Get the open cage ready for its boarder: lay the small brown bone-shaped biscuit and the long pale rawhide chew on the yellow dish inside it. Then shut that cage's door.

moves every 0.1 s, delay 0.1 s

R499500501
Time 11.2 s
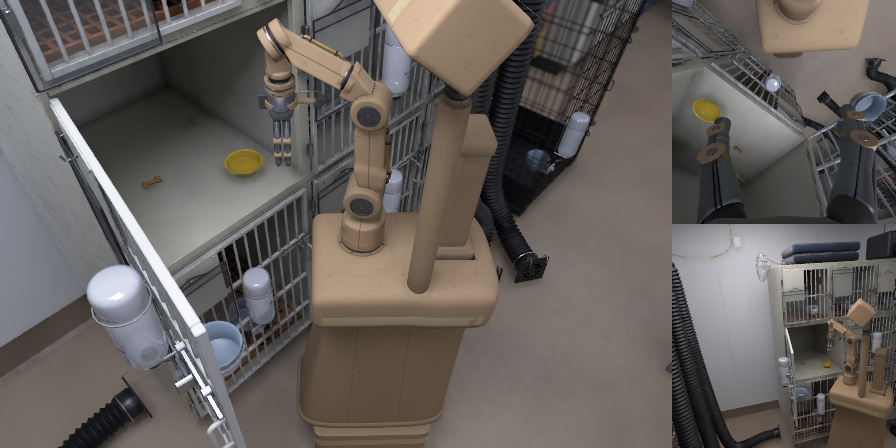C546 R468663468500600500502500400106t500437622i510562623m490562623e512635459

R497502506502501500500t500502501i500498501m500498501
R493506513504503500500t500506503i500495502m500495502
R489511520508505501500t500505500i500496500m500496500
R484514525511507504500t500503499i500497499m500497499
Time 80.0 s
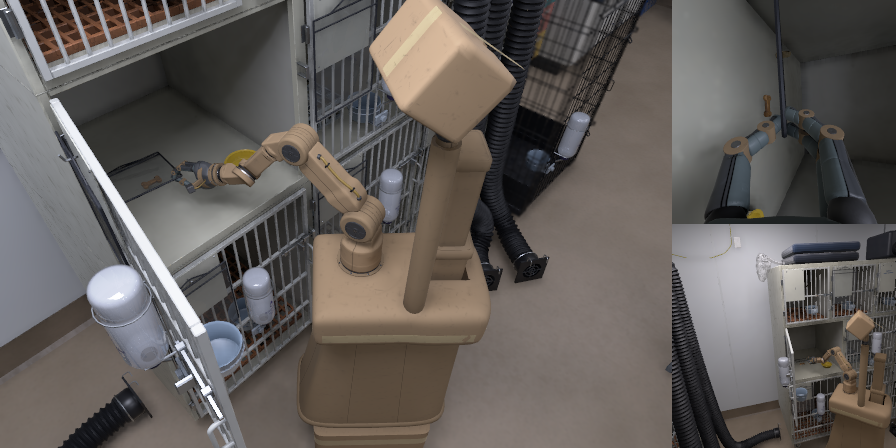C546 R388727511409528531479405525000t500494622i510506622m490506623e474673477

R500502500505502511500
R500501500505502511500
R500501501505502511500
R500501501504501511500t500522486i500482490m500483491
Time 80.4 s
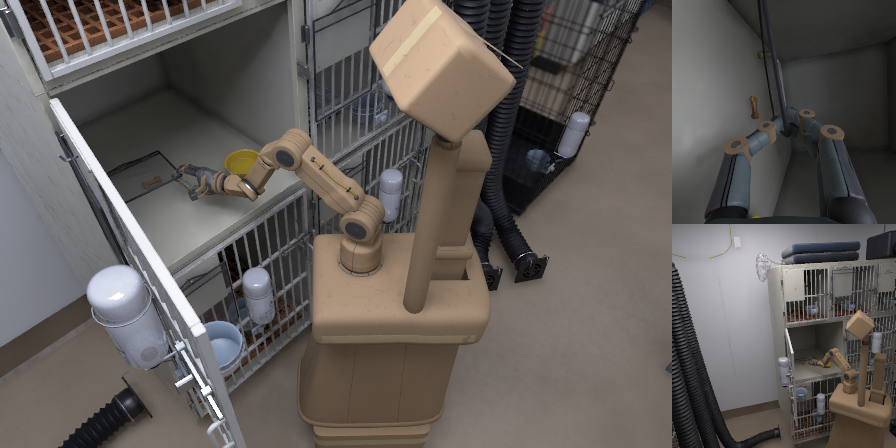C546 R388727511407510535496402518000t500494622i510506623m490507623e470678478

R500500500504501510500
R499495500504501508500
R499490500502501505500
R500485501501500502500
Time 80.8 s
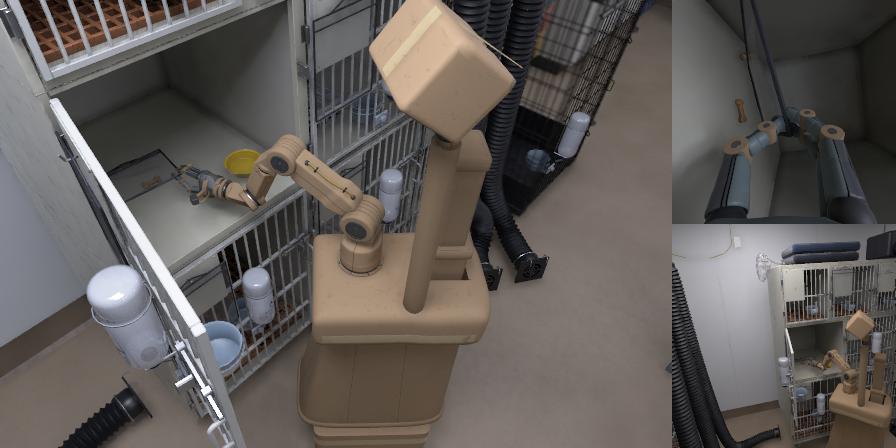C546 R388725511407498536507401513000t500495621i510507623m490507623e468681479

R501482502t500521487i500480489m500481490
R503480504501497501500
R506479506502494501500
R509480509503492500500
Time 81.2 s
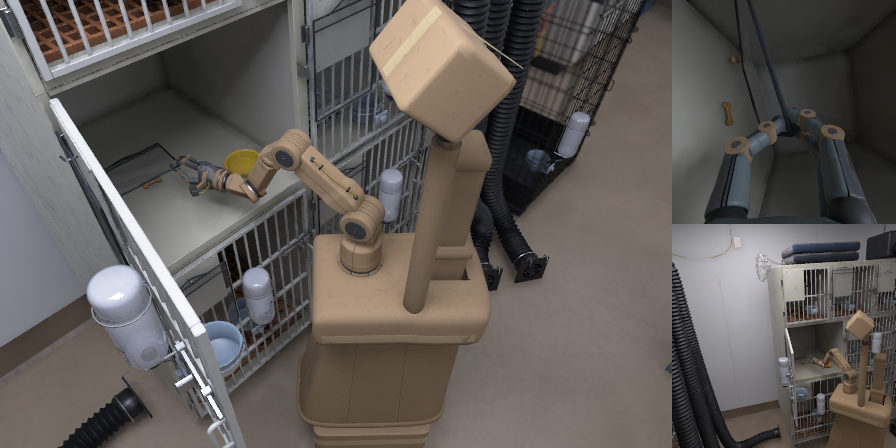C546 R390716512405496532508401511000t500495621i510507623m490507623e472676479

R509483510504491500500
R507488508503493500500
R504493505502496500500
R502497502501498501500
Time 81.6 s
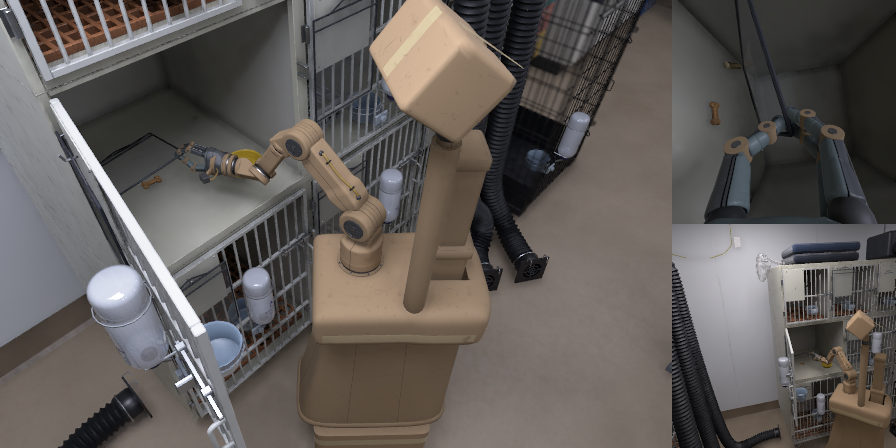C546 R393710515403496522506400507000t500495621i510507623m490507623e477673483

R500499501500499501500
hold
Rt500520488i500479488
R500500501
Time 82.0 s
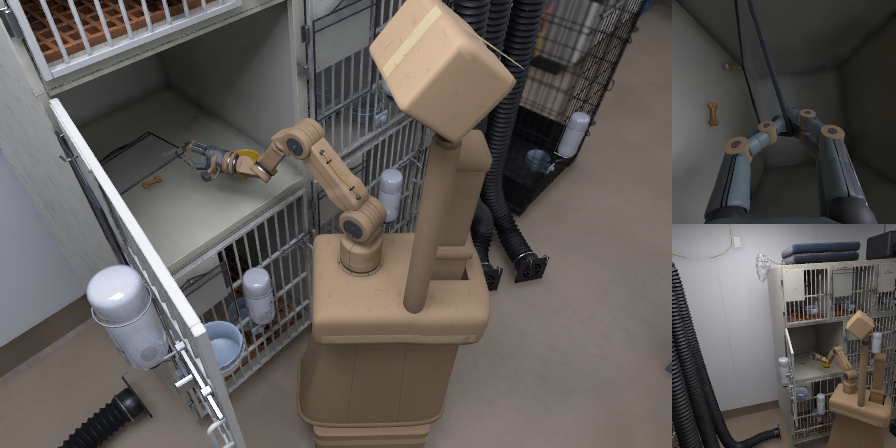C546 R393710515402495521507400508000t500495621i510507623m490507623e478673483

hold
R499500501
R496501502
R492502503499500501500
R486504506498500501500
